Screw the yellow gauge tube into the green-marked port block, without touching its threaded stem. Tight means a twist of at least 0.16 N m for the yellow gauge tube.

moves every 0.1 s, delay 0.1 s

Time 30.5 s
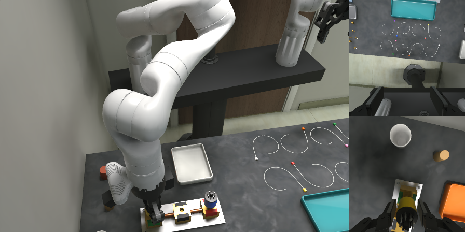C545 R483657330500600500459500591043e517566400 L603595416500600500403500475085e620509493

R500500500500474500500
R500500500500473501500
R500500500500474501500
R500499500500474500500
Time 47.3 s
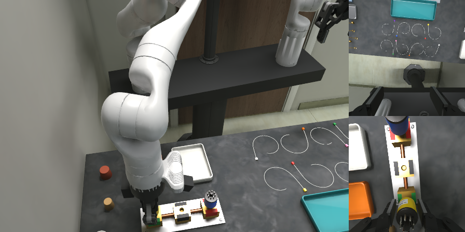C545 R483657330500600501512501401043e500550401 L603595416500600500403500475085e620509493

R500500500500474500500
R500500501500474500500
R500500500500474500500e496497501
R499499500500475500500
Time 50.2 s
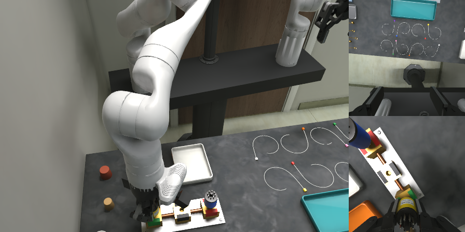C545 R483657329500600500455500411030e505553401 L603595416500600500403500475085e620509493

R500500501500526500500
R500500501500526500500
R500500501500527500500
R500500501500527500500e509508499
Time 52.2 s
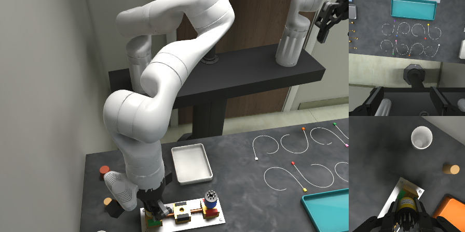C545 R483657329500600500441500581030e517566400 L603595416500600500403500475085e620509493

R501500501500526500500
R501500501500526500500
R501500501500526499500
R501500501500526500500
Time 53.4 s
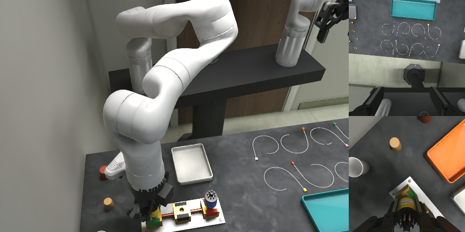C545 R483657330500600500555500583030e520573398 L603595416500600500403500475085e620509493

R501500500500526500500
R501500500500526500500
R501500500500526500500
R501500500500527500500
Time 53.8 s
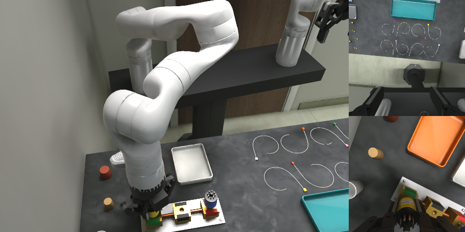C545 R483657330500600500584500555030e521575398 L603595416500600500403500475085e620509493

R501500500500527500500
R501500500500526500500
R501500500500526500500e503507499
R501500500500526500500
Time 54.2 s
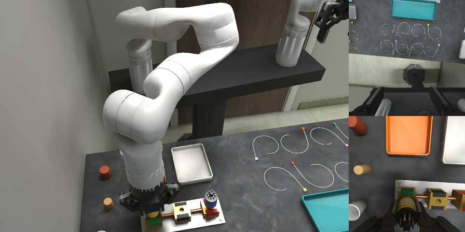C545 R483657330500600500599500517030e522577398 L603595416500600500403500475085e620509493

R501500500500526500500
R501500500500524500500
R501500500500515500500
hold
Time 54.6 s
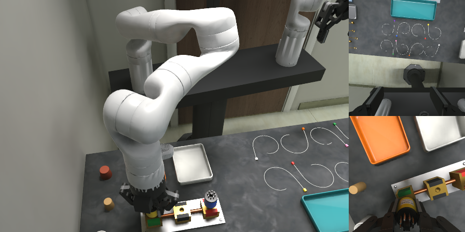C545 R483657330500600500598500480030e522579397 L603595416500600500403500475085e620509493

hold
R500500500500500500513
hold
hold
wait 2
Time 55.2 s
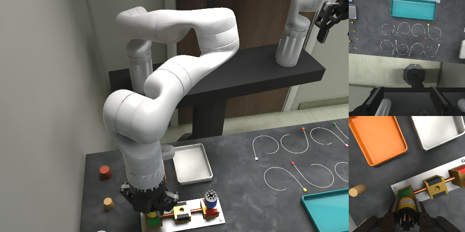C545 R483657330500600500598500478031e522579397 L603595416500600500403500475085e620509493

hold
R499500500500499500500
R500500500500490500500
R500500500500480500500
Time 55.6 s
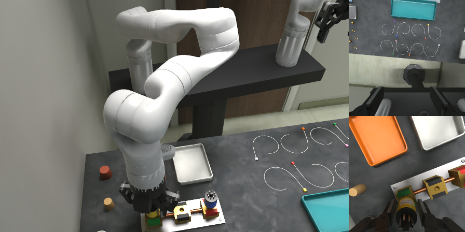C545 R483657330500600500598500479044e522579397 L603595416500600500403500475085e620509493

R500500500500475500500
R499500500500474500500e500498501
R499500500500474500500e500499501
R500501500500474500500
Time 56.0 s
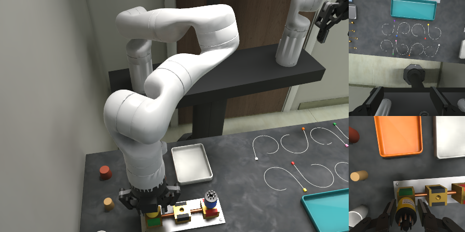C545 R483657330500600500599500514044e522578398 L603595416500600500403500475085e620509493

R500500500500474500500
R500499500500474500500
R500499500500474500500
R500501500500473500500
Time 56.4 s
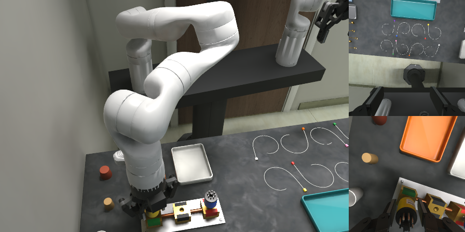C545 R483657330500600500586500552044e521576398 L603595416500600500403500475085e620509493

R500500500500473500500
R500500500500474500500e499497501
R500500500500474500500e499498501
R500500500500474500500e499496501
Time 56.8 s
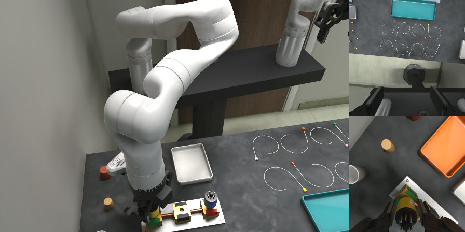C545 R483657330500600500558500582044e521574398 L603595416500600500403500475085e620509493

R500500500500474500500e498495501
R500500500500474500500e497495501
R500500500500474500500e497495501
R500499500500474500500e497495501
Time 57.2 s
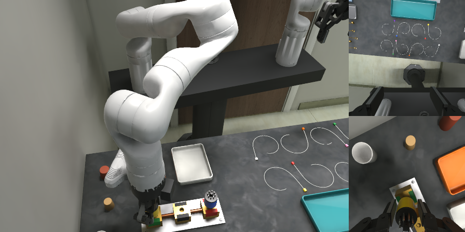C545 R483658330500600500521500598043e520572399 L603595416500600500403500475085e620509493

R500500500500474500500
R500500500500474500500
R500500500500474500500
R500500500500474500500
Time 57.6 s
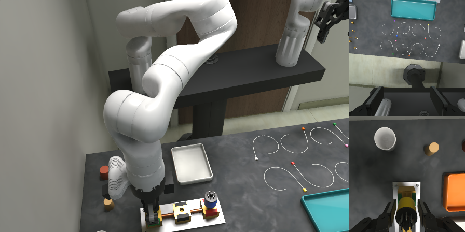C545 R483657330500600500481500598044e519569399 L603595416500600500403500475085e620509493

R500500500500474500500
R500500500500473500500
R500499500500474500500
R499500500500474500500e497497500
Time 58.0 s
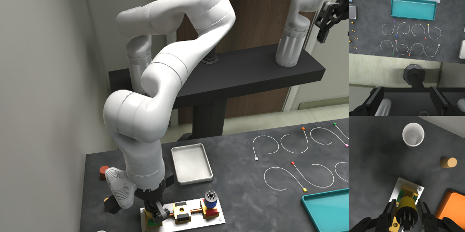C545 R483657330500600500443500582044e517566400 L603595416500600500403500475085e620509493

R500500500500474500500
R500500500500474500500
R500499500500474500500
R501500500500474500500
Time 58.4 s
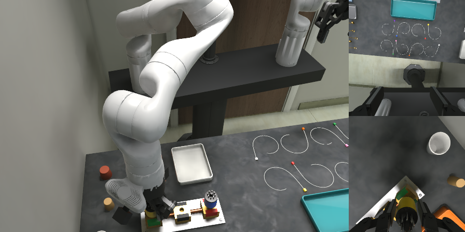C545 R483657330500600500415500553044e515564400 L603595416500600500403500475085e620509493

R501500500500474501500
R500500500500474501500
R499499500500474500500
R499500500500474500500
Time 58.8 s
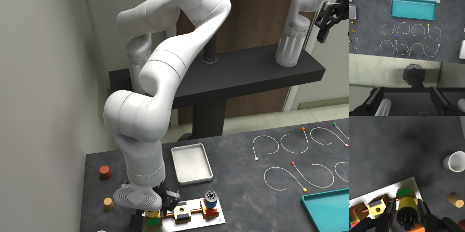C545 R483657330500600500401500515044e514561400 L603595416500600500403500475085e620509493

R500500500500474500500
R501500500500474500500
R500500500500474500500e497497500
R500499500500474500500
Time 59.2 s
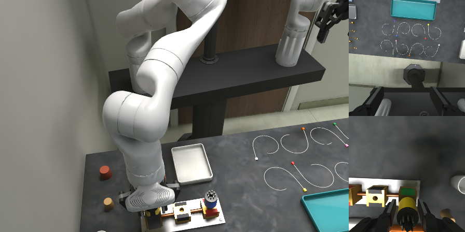C545 R483658330500600500403500475044e511558401 L603595416500600500403500475085e620509493

R501500500500474500500
R499500500500474500500
R499500500500474501500
R500500500500474501500
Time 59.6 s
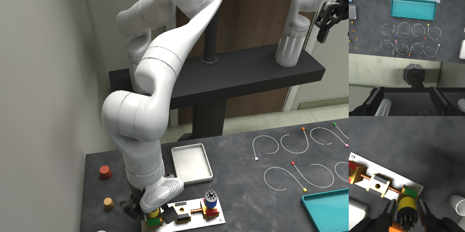C545 R483657330501600500421500438044e509556401 L603595416500600500403500475085e620509493

R502499500500473500500
R499500500500474500500
R500500500500474500500
R500500500500474500500
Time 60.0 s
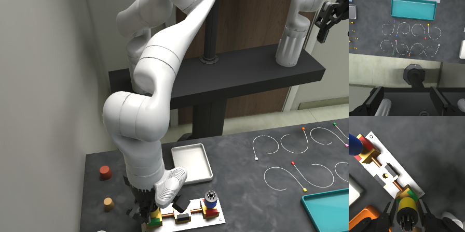C545 R483657330500600500452500412044e506554401 L603595416500600500403500475085e620509493

R500500500500474500500
R500500500500474500500
R500500500500474500500
R500500500500474500500
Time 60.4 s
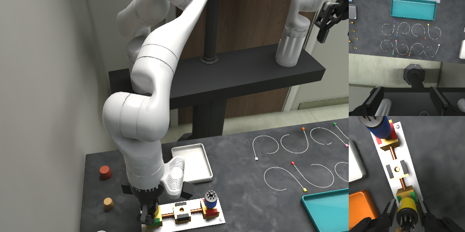C545 R483657330500600500491500400043e503552401 L603595416500600500403500475085e620509493

R500500500500474500500
R500500500500474500500e496496501
R499499500499474500500e495496501
R500499500500474500500
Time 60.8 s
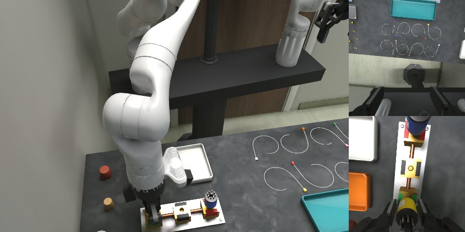C545 R483658330500600500531501405043e500550401 L603595416500600500403500475085e620509493

R500500500500474500500
R501501500500474500500
R500500500500483500500
R500500500500494500500
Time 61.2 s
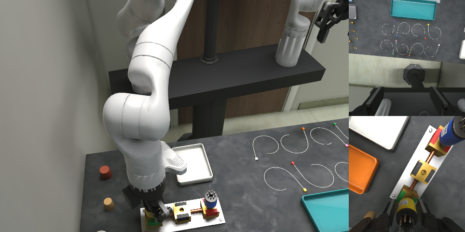C545 R483657330500600500566500425044e497548401 L603595416500600500403500475085e620509493

hold
R500500500500500500460
R500500500500500500460
R500500500500500500460
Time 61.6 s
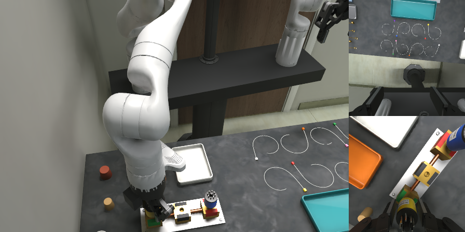C545 R483657330500600500570500429044e496548401 L603595416500600500403500475085e620509493

hold
R500500500500500500460
R500500500
hold
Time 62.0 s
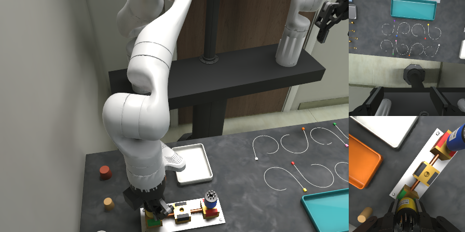C545 R483657330500600500570500429030e496548401 L603595416500600500403500475085e620509493

hold
R500500500500512500500
R500500500500523500500
R500500500500526500500
R500500500500526500500
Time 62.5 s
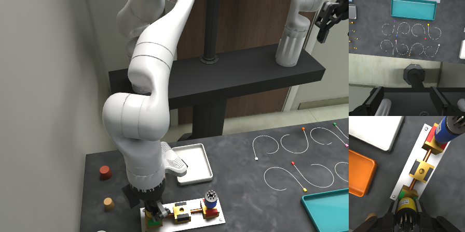C545 R483657330500600500553500415030e498548401 L603595416500600500403500475085e620509493

R500500500500527500500
R500500500500527500500
R500500500500526500500
R500500500500526500500
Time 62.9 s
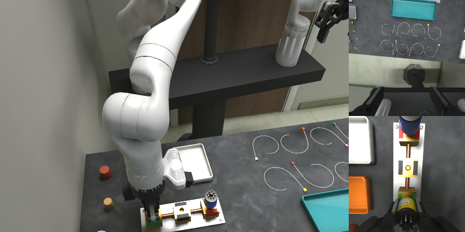C545 R483657330500600500514500401030e501550401 L603595416500600500403500475085e620509493

R500500500500526500500
R500500500500526500500
R500500501500526500500
R500500501500526500500
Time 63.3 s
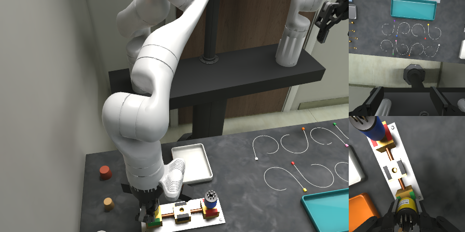C545 R483657329500600500474500403030e504552401 L603595416500600500403500475085e620509493

R500500501500526500500
R500500501500526500500e510507500
R500500501500526500500
R500500501500527500500
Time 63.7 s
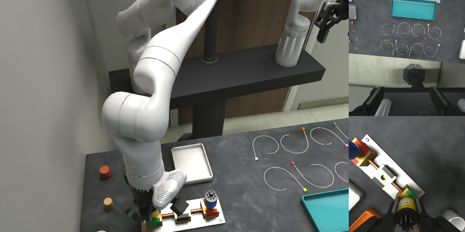C545 R483657329500600500438500421030e507555401 L603595416500600500403500475085e620509493

R500500501500527500500
R500500501500526500500
R500500501500526500500
R500500501500526500500
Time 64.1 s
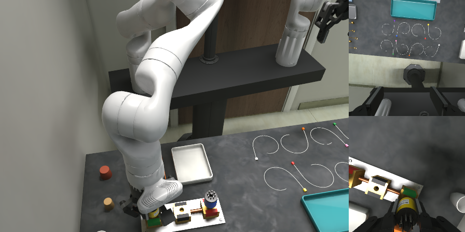C545 R483657329500600500412500452030e510557401 L603595416500600500403500475085e620509493

R500500501500526500500
R500500501500526500500
R500500501500526500500
R501500501500526500500
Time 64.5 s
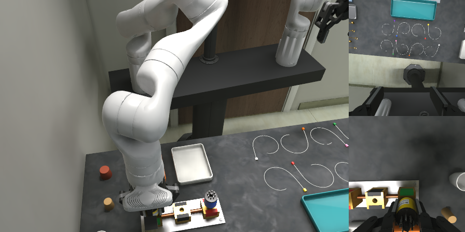C545 R483657329500600500400500491030e512560400 L603595416500600500403500475085e620509493

R501500501500527500500
R501500501500527500500
R501500501500526500500
R501500501500526500500e506508499
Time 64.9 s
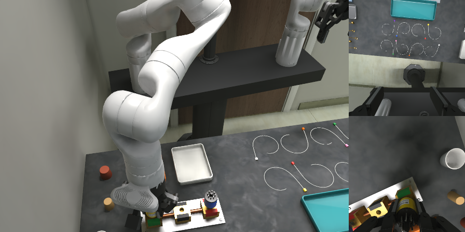C545 R483658329500600500405500532030e514562400 L603595416500600500403500475085e620509493

R501500501500526500500e506509499
R501500501500526500500
R501500501500526500500
R501500501501526500500
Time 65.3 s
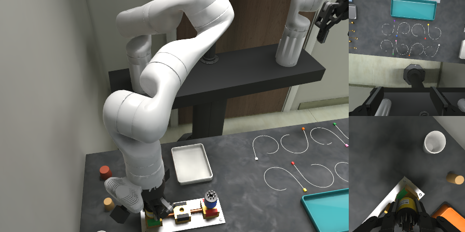C545 R483658329500600500426500567030e516565400 L603595416500600500403500475085e620509493

R501500501500526500500
R501500501500526500500
R501500501500526500500
R501500501500526500500
